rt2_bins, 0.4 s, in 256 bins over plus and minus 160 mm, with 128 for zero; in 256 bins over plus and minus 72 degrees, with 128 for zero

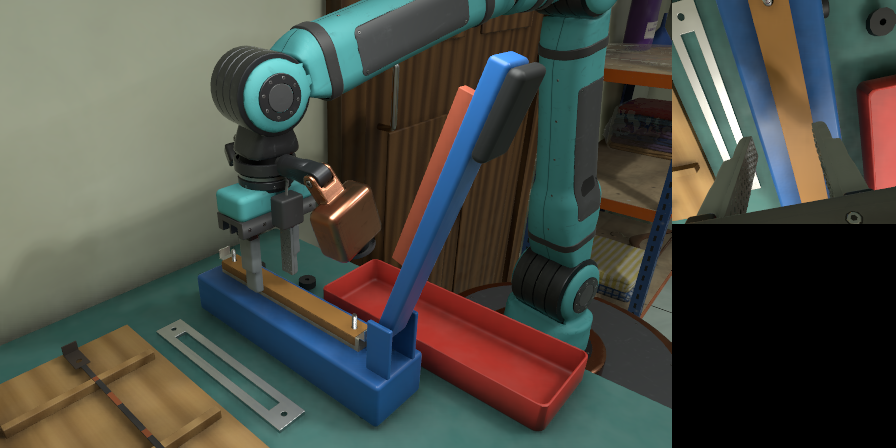R 717 -27 108, 0 0 -100, -99 -16 0, 46. Camera 990 464 442, -54 -72 -43, -80 61 0

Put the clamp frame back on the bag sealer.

0 181 86 131 128 128 128 140
